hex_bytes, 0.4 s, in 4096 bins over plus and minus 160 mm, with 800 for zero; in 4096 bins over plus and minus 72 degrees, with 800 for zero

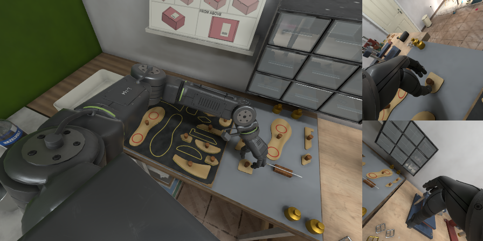R 482 321 -29, 14 94 31, 40 -34 85, 81, tips 13 -10 103, 18 89 104, 3 90 105, -11 90 102, -24 88 86. L 240 552 248, -1 100 0, -70 -1 71, 30, tips 13 -18 104, 20 -60 106, 5 -61 105, -8 -33 56, -18 -33 50. Base. Head 40 52. Camera 612, 0 79 61, 100 0 0

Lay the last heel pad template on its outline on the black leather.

8077FF7FD8008008000008008008008008008008008008008008008008008008007FE8038028008008009EB800800800800800800800800800800800800800800800800800800800800
